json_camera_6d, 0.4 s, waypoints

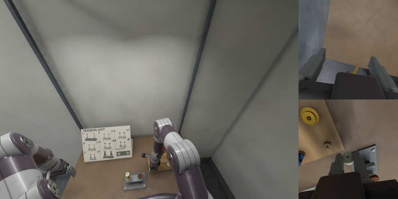R 14 547 780, -21 88 43, 0 44 -90, 24. L -516 466 605, 0 83 56, 97 -13 19, 94. Base. Camera 962, 0 -83 -56
{"right": {"position": [0.014, 0.547, 0.780], "rotation": [0.977, 0.191, 0.097, 0.003, 0.442, -0.897], "gripper": 0.024}, "left": {"position": [-0.516, 0.466, 0.605], "rotation": [-0.226, -0.544, 0.808, 0.974, -0.126, 0.187], "gripper": 0.094}, "base": [0.000, 0.000, 0.000]}

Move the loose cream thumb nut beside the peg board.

{"right": {"position": [-0.045, 0.511, 0.834], "rotation": [0.973, -0.229, 0.025, 0.132, 0.465, -0.876], "gripper": 0.019}, "left": {"position": [-0.516, 0.466, 0.605], "rotation": [-0.226, -0.543, 0.809, 0.974, -0.127, 0.186], "gripper": 0.094}, "base": [0.000, 0.000, 0.000]}
